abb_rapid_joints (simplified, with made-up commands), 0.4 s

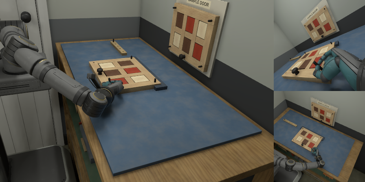R joints -91 -84 -125 53 15 92 -32, 386 -301 56, 0 97 -24, 100 0 0, 0, tips 15 29 90, 16 45 92, 5 38 54. Torso joints 522. Base. Camera 147 -1075 482, 36 79 -49, 92 -39 6
MoveAbsJ [-90.8,-83.7,-124.8,52.8,15.3,91.6,-31.9], v10, fine, tool0;
g_MoveTo 0.0;
Set_thumb [14.8,29.4,90.3];
Set_index [15.9,44.7,91.5];
Set_middle [5.4,37.6,54.0];
Set_torso [522.5];
Set_base [0.0,0.0,0.0];

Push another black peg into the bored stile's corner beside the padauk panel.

MoveAbsJ [-91.4,-84.1,-126.4,52.1,16.1,91.9,-33.0], v20, fine, tool0;
Set_thumb [15.6,33.4,88.3];
Set_index [16.7,40.9,89.0];
Set_middle [5.3,37.1,54.7];
Set_base [0.1,0.1,0.0];
